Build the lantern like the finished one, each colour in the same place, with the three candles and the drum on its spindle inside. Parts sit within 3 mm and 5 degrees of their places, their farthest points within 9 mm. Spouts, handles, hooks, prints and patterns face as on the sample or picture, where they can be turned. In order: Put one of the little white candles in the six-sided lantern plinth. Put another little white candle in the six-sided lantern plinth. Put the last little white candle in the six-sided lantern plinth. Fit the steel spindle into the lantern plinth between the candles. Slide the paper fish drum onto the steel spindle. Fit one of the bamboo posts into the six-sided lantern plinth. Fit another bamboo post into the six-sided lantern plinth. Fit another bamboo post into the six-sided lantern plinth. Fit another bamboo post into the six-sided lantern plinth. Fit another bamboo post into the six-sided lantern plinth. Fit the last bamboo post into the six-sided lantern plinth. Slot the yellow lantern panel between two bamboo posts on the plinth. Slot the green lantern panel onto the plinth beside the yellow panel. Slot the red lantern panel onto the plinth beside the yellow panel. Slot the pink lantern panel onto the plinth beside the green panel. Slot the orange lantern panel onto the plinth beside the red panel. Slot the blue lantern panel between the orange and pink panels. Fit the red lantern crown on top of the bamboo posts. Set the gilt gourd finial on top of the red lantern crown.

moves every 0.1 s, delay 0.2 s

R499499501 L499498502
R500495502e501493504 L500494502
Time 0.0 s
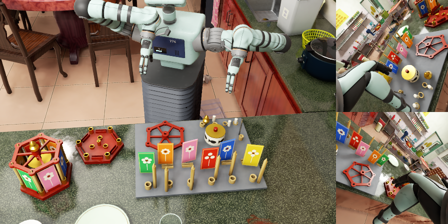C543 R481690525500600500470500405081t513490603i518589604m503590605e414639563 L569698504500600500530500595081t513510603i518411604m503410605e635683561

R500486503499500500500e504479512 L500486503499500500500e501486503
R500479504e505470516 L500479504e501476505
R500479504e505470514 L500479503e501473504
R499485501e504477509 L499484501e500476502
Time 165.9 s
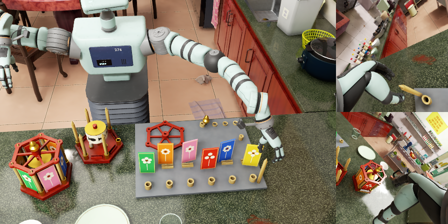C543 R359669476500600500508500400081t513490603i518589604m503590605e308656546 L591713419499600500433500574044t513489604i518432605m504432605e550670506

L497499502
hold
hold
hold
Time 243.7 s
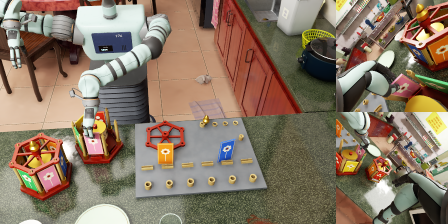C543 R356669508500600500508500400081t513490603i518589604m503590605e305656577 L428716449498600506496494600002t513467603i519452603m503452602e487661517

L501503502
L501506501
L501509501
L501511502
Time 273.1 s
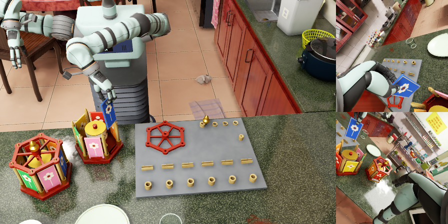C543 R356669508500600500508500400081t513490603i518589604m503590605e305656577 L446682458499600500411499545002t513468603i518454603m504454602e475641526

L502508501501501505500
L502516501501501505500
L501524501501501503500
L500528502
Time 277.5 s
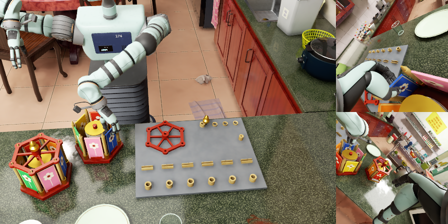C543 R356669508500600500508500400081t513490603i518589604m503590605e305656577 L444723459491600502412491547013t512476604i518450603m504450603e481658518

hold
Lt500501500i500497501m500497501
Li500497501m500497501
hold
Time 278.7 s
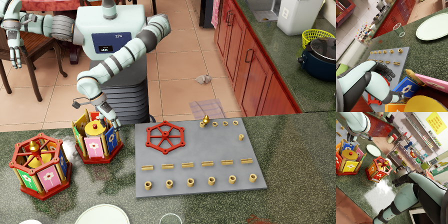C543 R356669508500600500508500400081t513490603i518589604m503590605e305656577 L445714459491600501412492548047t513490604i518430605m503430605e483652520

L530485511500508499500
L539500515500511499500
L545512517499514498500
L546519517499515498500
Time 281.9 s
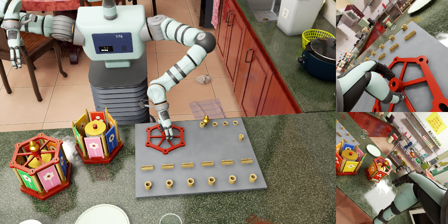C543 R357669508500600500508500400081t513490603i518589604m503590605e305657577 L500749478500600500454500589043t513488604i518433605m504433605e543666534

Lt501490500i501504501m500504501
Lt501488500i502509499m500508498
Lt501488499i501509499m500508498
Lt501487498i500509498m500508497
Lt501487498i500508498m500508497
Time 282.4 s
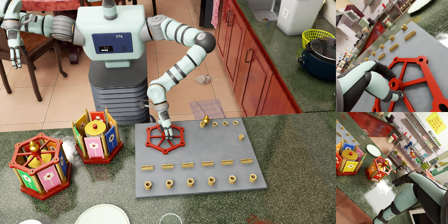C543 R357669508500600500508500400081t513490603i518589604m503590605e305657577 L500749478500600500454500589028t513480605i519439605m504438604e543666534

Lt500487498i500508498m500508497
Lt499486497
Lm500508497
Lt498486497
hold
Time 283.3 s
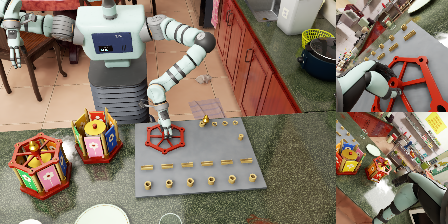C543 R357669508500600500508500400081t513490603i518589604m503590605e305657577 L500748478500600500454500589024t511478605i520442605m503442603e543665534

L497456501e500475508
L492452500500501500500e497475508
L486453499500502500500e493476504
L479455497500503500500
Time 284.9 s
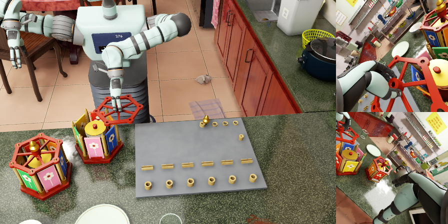C543 R356669508500600500507500400081t513490603i518589604m503590605e305656577 L447699471501600501487499599024t511478605i520443604m503442603e509642525

L463509495499506501500
L476515497499504501500
L489518499
L497511500
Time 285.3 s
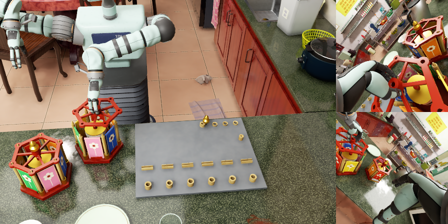C543 R356669508500600500508500400081t513490603i518589604m503590605e305656577 L428703468500600501498499600024t511478605i520443604m503442603e496647521

hold
hold
hold
L501499501
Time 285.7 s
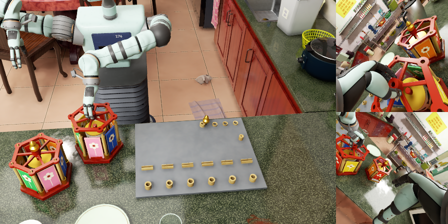C543 R356669508500600500508500400081t513490603i518589604m503590605e305656577 L427706468500600500498500600024t511478605i520443604m503442603e495649520

hold
L502499501
hold
hold
hold
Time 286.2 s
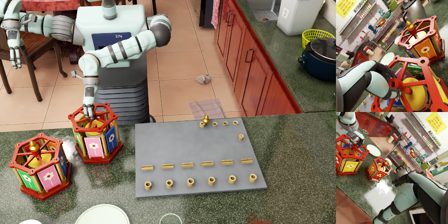C543 R356669508500600500508500400081t513490603i518589604m503590605e305656577 L427707468500600500498500600024t511478605i520443604m503442603e495649520

L501501501502499500500
L500504501503497501500
L500505501503496501500
L501504501503497500500
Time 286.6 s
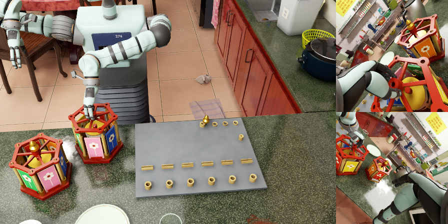C543 R356669508500600500508500400081t513490603i518589604m503590605e305656577 L427708468499600503496497600024t511478605i520443604m503442603e495650520

L501501501
hold
L501498501
hold
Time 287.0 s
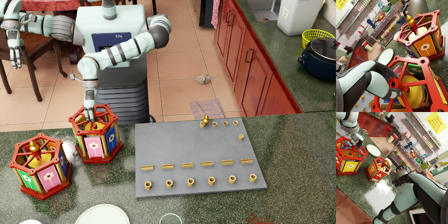C543 R356669508500600500508500400081t513490603i518589604m503590605e305656577 L427709467499600506494494600024t511478605i520443604m503442603e494650520

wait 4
L501497502
hold
L501498501
hold
L501499501500499501500
hold
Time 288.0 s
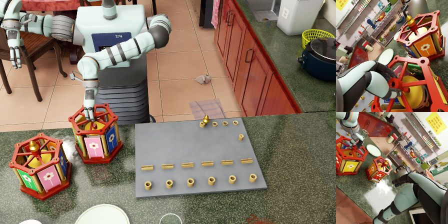C543 R356669508500600500508500400081t513490603i518589604m503590605e305656577 L427709467499600506493494600024t511478605i520443604m503442603e494650520

L501500501501499500500
L500501501
L500503501
L501505502
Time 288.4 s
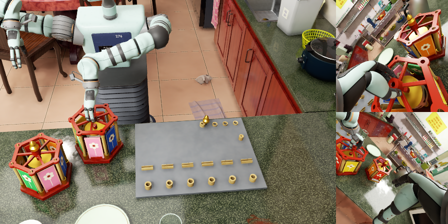C543 R356669508500600500508500400081t513490603i518589604m503590605e305656577 L427710467499600507492493599024t511478605i520443604m503442603e493651519

L501506502
L501507501
L501506501
hold
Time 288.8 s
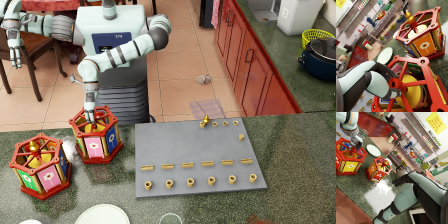C543 R356669508500600500508500400081t513490603i518589604m503590605e305656577 L427713467499600507492493599024t511478605i520443604m503442603e493652519

hold
Lt500493499i500503499m500504499
Lt500501500i500501500m500501500
Li500499500m500499500
Lt500501500i500498500m500498500
Lt500501500i500497500m500497500
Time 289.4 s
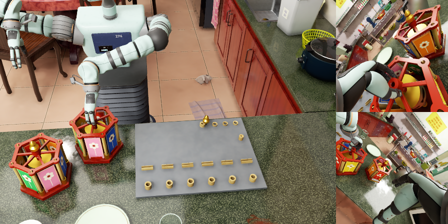C543 R356669508500600500508500400081t513490603i518589604m503590605e305656577 L427714467499600507492493599026t510480606i520442604m502441603e493653519

Lt500503500i500497500m500497500
Lt501512499i499491501m500491501
Lt502513499m501491502
Lt503512498i498494501m501494502
Lt502502499i498499500m501499501
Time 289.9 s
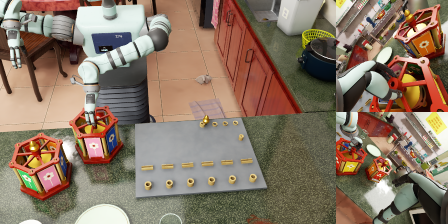C543 R356669508500600500508500400081t513490603i518589604m503590605e305656577 L427714467499600507492493599043t511489605i520434605m503433604e493653519

L501493502t501498500
L501485502
L503480507499501500500t500497500
L507480516498502500500
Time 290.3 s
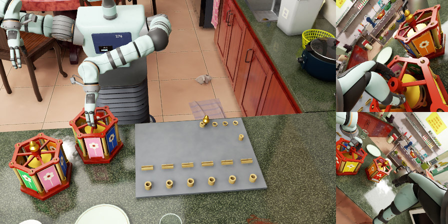C543 R356669508500600500508500400081t513490603i518589604m503590605e305656577 L427712468499600507492493599047t513491604i518432605m503432605e493651519

L512483528498503500500
L516490539497505500500m500501500e525480511
L517499543497507499500
L516507540498506499500i499507500
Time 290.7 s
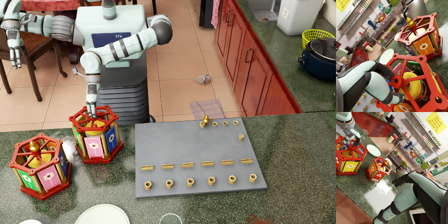C543 R356669508500600500508500400081t513490603i518589604m503590605e305656577 L430705476499600503496497600047t513489604i518428605m503432605e502643523

L512513530499504499500i499509500
L507517517i499509500
L503515507i500501500
L501511502501500500500
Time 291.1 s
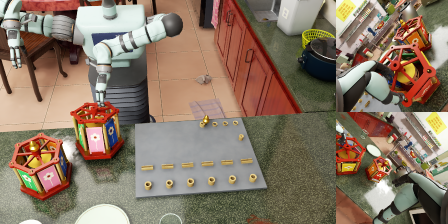C543 R357669508500600500508500400081t513490603i518589604m503590605e305656577 L436709491500600498504502600043t513489604i518433605m503433605e508642525

L501507501i500498500
L501505502
L501507502i500499500
L501509501m500498501
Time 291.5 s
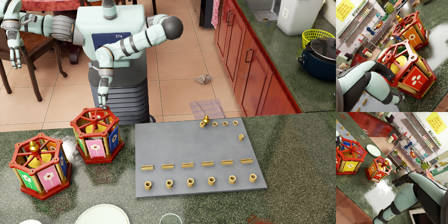C543 R356669508500600500508500400081t513490603i518589604m503590605e305656577 L436714491500600499504501600043t513489604i517433605m503434604e507643524

L501510500m500498502
L501510500
L502511501m500497503
Li501498501m500496504
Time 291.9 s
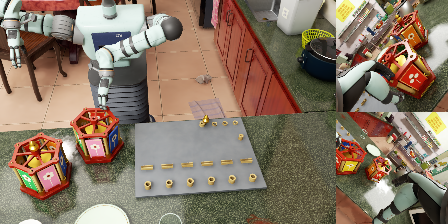C543 R356669508500600500508500400081t513490603i518589604m503590605e305656577 L436715491500600497504503600042t513489604i517434605m503434603e507644523

hold
Li501497501m500495505
Li500497500m500494505
Lm500493505
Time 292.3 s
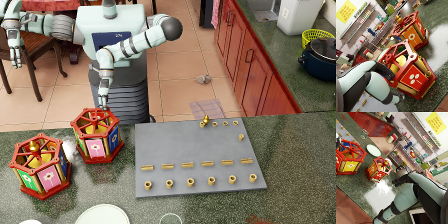C543 R356669508500600500508500400081t513490603i518589604m503590605e305656577 L436715491500600496504504600042t513489604i518434606m504435603e507645523

Lm500492505
Lm500491506
Li500501500
L501510501m499490506
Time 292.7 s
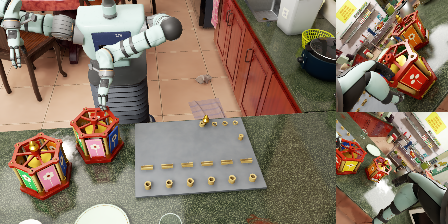C543 R356669508500600500508500400081t513490603i518589604m503590605e305656577 L436715491500600496504504600043t513489604i518431606m504435603e507645523

L501509501503500500500m499489506
L502508501502500500500m499488505
L502507501
L502506500502500501500m500487504
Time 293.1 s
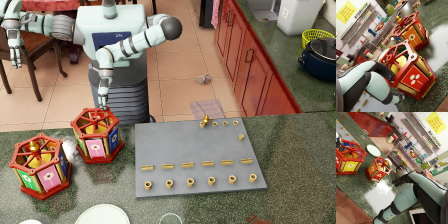C543 R356669508500600500508500400081t513490603i518589604m503590605e305656577 L436715491500600495504505600043t513489604i518432606m503435606e507644523

L502505500501500501500m500487503
L502505500
Lm500488502
L501504500
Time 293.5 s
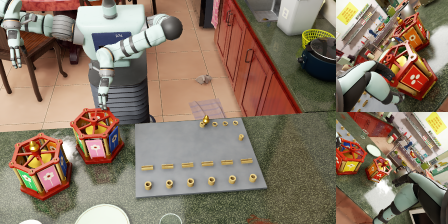C543 R356669508500600500508500400081t513490603i518589604m503590605e305656577 L436714491500600494504506600044t513489604i518432606m503432607e507644523

L501503500m500489501
L502500499m500490501
L502497499501500500500
L501493500m500496500
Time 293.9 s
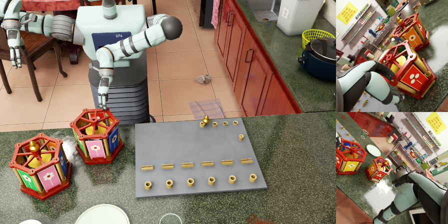C543 R356669508500600500508500400081t513490603i518589604m503590605e305656577 L436714491500600495504505600048t513489604i518432606m504425608e507644524

L501488502m500503499
L501489503m500509498
Lm500509498
hold
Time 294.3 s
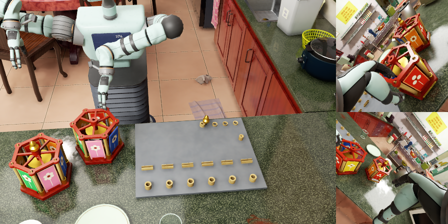C543 R356669508500600500508500400081t513490603i518589604m503590605e305656577 L436711491500600496504504600047t513489604i518432606m504426607e508642525

hold
hold
hold
L500489498
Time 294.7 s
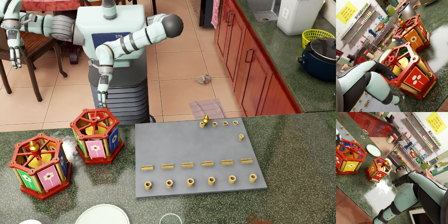C543 R356669508500600500508500400081t513490603i518589604m503590605e305656577 L436711491500600496504504600044t513489604i518432606m504432605e508642525

L498481493
L493481480501500500500
L488486467502500500500
L486496462503500500500
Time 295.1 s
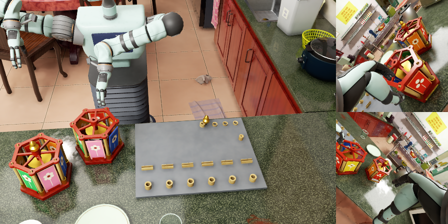C543 R356669508500600500508500400081t513490603i518589604m503590605e305656577 L434704484500600497504503600044t513489604i518432606m504432605e507640525

L487505464502500500500
L492512476
L497515489
L499511497
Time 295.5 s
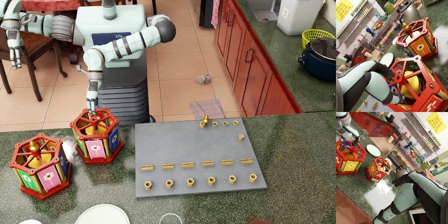C543 R356669507500600500508500400081t513490603i518589604m503590605e305656577 L429707472501600501504499600044t513489604i518432606m504432605e499647521

L501505500
L501503501
L501503501500500500500
L501503501
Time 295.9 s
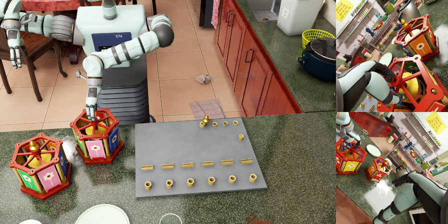C543 R356669508500600500508500400081t513490603i518589604m503590605e305656577 L428710471500600500504500600044t513489604i518432606m503432605e498650520

L501504502
hold
L501503502i500501500
L501503503
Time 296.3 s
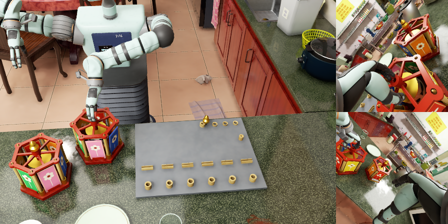C543 R356669508500600500508500400081t513490603i518589604m503590605e305656577 L428710471500600499504501600044t513489604i518432605m503432605e498650520

hold
L501503504
hold
hold
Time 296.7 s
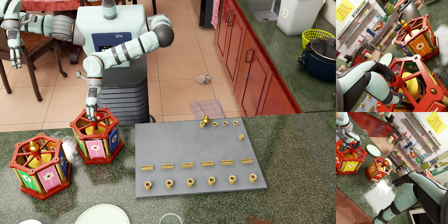C543 R356669508500600500508500400081t513490603i518589604m503590605e305656577 L428711471500600499504501600045t513489604i518432605m503432605e499649520

hold
L501504502i499502500
L501505502m500501501
L501506502
L502506502502500500500i500502500
L502506503
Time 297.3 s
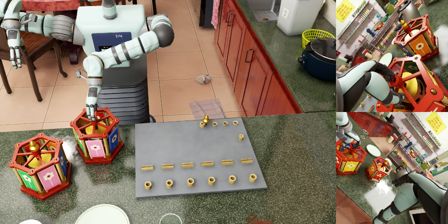C543 R356669508500600500508500400081t513490603i518589604m503590605e305656577 L428711472500600498504502600044t513489604i518432605m503432605e499650520

hold
L501506503
hold
L501506503
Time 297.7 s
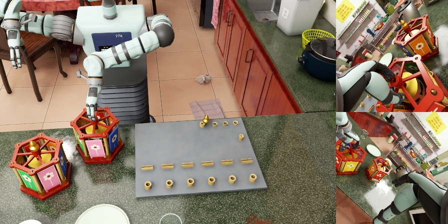C543 R356669508500600500508500400081t513490603i518589604m503590605e305656577 L428711472500600498504502600044t513489604i518432605m503433605e499649520

hold
hold
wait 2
L501505501
L501504501
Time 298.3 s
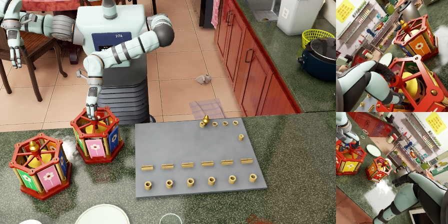C543 R356669508500600500508500400081t513490603i518589604m503590605e305656577 L428711472500600498504502600043t513489604i518433605m503433605e499649520

L501503501m501499501
L501502501
L501500501
L501500501500500500500m500498501
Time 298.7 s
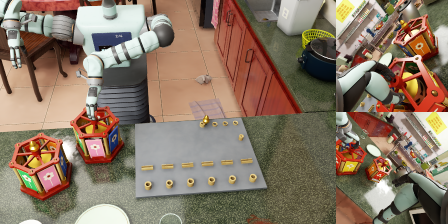C543 R356669508500600500508500400081t513490603i518589604m503590605e305656577 L428711472500600499504501600043t513489604i518434605m504434605e499649520

L501499502i500499500
L502497502m500497501
L502495501500500500500
L501493501m500499500
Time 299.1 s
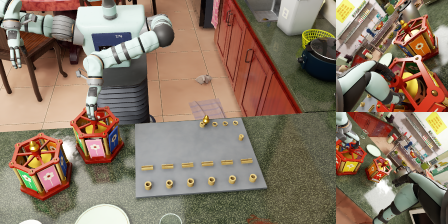C543 R356669508500600500508500400081t513490603i518589604m503590605e305656577 L428710472500600499504501600043t513489604i518433605m504432606e499649520

L501493502m500501499
L501495502
hold
hold
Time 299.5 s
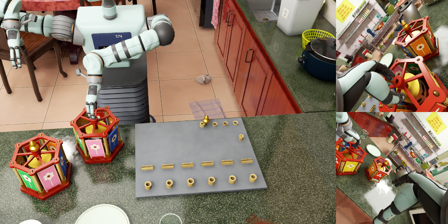C543 R356669508500600500508500400081t513490603i518589604m503590605e305656577 L428708472500600499504501600044t513489604i518433605m504432605e499648521

hold
L505499494499497502500t500506500i500494500m500494500
L509498487498493504500t500510500i500489500m500490500
L511498483496490505500
L513497480495488506500i500495500
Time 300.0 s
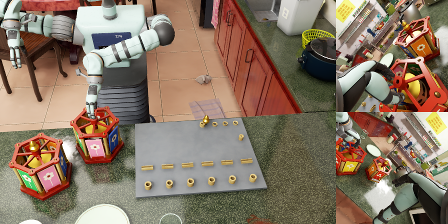C543 R356669508500600500508500400081t513490603i518589604m503590605e305656577 L430708469497600497499503600053t513493604i518428605m504428605e500648521

L513497479495487507500
L513497479495486508500
L513497480495486508500
L513498480495487508500
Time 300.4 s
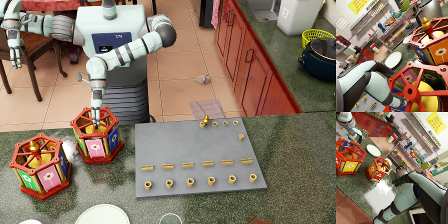C543 R356669508500600500508500400081t513490603i518589604m503590605e305656577 L434707460490599490482508598063t513498604i518423605m504423605e501650520

L512500481495489506500
L510503483496492504500
L505510489498495502500
L501516495
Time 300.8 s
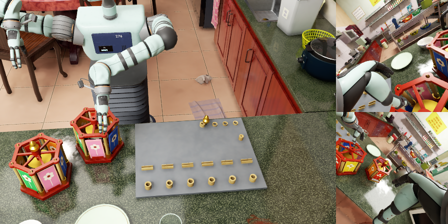C543 R356669508500600500508500400081t513490603i518589604m503590605e305656577 L439707451482596481463511592063t513498604i518423605m504423605e501653519

L499516498
L499514499e494509497
L499513500e495507498
L500512501
